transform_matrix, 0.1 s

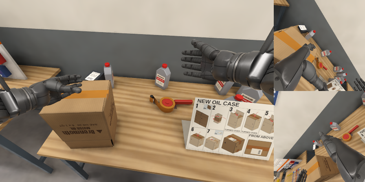R 391 -103 1309, 34 93 -17, 84 -38 -40, 28, tips 56 104 74, 26 141 101, 4 153 102, -18 145 97, -40 121 88. L 391 176 1218, 34 -93 -16, -84 -38 40, 96, tips 15 37 106, 21 -130 107, 4 -130 108, -12 -131 105, -31 -124 84. Base. Head 0 43. Camera 74 2 1482, 72 0 -69, 0 -100 0
right matrix: 0.429 0.836 0.341 0.391 0.005 -0.380 0.925 -0.103 0.903 -0.396 -0.167 1.309; gripper: 0.028; thumb: 0.056 0.104 0.074; index: 0.026 0.141 0.101; middle: 0.004 0.153 0.102; ring: -0.018 0.145 0.097; little: -0.040 0.121 0.088
left matrix: 0.427 -0.837 0.342 0.391 0.003 -0.377 -0.926 0.176 0.904 0.397 -0.159 1.218; gripper: 0.096; thumb: 0.015 0.037 0.106; index: 0.021 -0.130 0.107; middle: 0.004 -0.130 0.108; ring: -0.012 -0.131 0.105; little: -0.031 -0.124 0.084
base: 0.000 0.000 0.000
head: -0.001 0.759

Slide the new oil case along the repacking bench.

right matrix: 0.429 0.836 0.341 0.391 0.004 -0.380 0.925 -0.104 0.903 -0.396 -0.166 1.309; index: 0.027 0.143 0.097; little: -0.040 0.123 0.085
left matrix: 0.427 -0.837 0.342 0.391 0.002 -0.377 -0.926 0.175 0.904 0.396 -0.160 1.218; index: 0.021 -0.130 0.106; middle: 0.004 -0.130 0.109; little: -0.031 -0.125 0.083
base: -0.006 0.052 0.018
head: -0.004 0.759
